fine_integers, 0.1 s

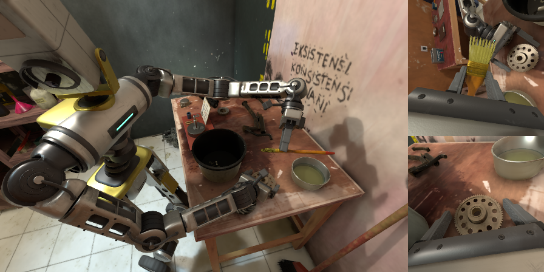R 510 171 800, 31 79 -53, 93 -37 0, 110. L 549 175 998, -5 -78 -63, -1 63 -78, 40. Base. Camera 479 -292 1474, -30 66 -69, 94 33 -9
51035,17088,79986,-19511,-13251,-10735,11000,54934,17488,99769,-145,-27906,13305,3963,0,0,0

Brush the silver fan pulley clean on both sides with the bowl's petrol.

51046,17021,79826,-19513,-13202,-10724,11000,54913,17480,99740,-145,-27905,13308,2970,4,-1,-1
